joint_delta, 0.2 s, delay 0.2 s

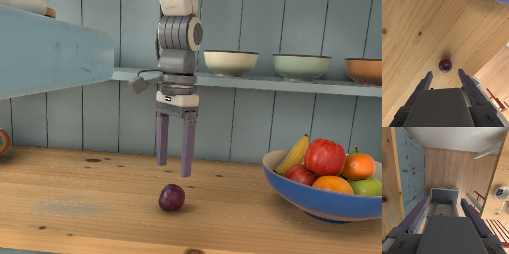R joints -32 15 105 0 61 32, 609 24 371, 0 0 -100, 0 -100 0, 80. L joints 71 47 120 0 13 -26, 400 530 95, 0 0 -100, 70 -72 0, 66. Torso joints 897. Camera 472 -79 295, -7 98 -20, 99 8 6

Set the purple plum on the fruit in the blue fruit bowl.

L500512496501491499498
